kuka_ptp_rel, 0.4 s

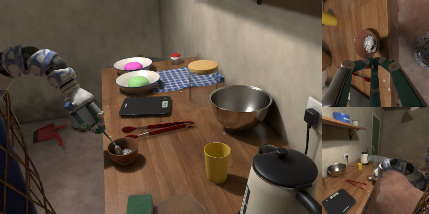R joints -81 3 -17 33 -69 -35 -147, 359 252 106, 53 8 -85, -84 -8 -53, 0, tips 0 -13 145, 5 0 147, -5 0 147. Torso joints 775. Camera 1016 -288 594, -53 72 -46, 83 56 -8

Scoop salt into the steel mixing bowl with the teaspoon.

PTP_REL {A1 -4.42, A2 -1.77, A3 3.23, A4 -1.52, A5 -1.72, A6 3.04, A7 12.66}
GRIP(7.8)
